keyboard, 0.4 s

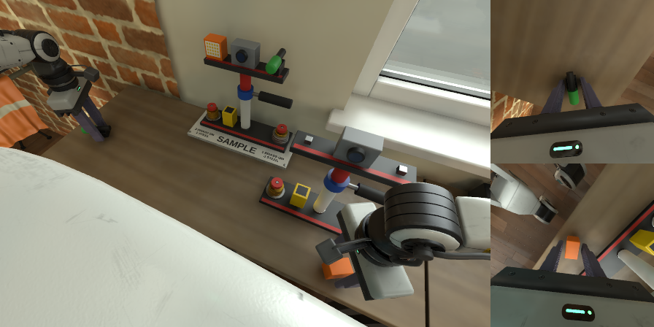R 186 487 95, 0 100 0, -8 0 100, 47. L -445 498 483, 0 100 0, 12 0 -99, 40. Base. Head 28 54. Camera 514, 0 81 59, 100 0 0

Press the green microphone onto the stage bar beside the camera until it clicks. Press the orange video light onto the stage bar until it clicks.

R> f1 x27 L> x38
